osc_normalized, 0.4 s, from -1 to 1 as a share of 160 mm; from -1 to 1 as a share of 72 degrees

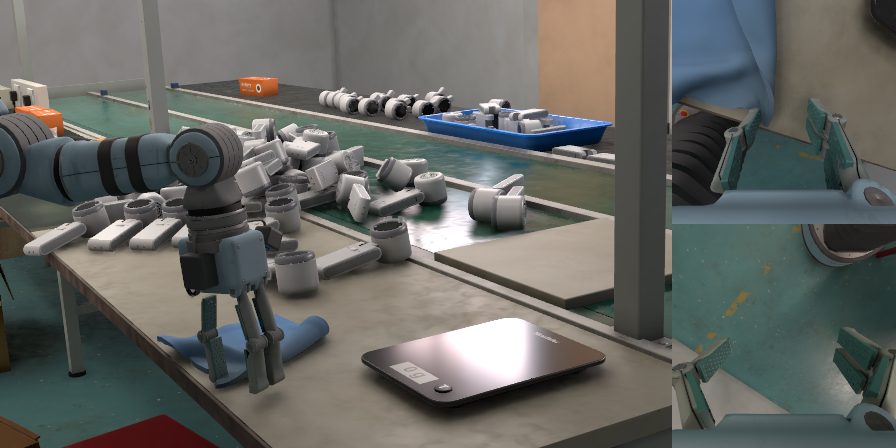R 429 -355 863, 0 0 -100, 0 100 0, 120. L 493 192 774, 9 -3 -100, 93 -35 10, 58. Camera 908 -738 1163, -30 93 -23, 95 29 -6

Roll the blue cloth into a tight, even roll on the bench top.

[0.000, 0.000, 0.000, 0.000, 0.000, 0.000, -1.00, 0.013, -0.014, -0.001, 0.000, 0.000, 0.011, 0.03]
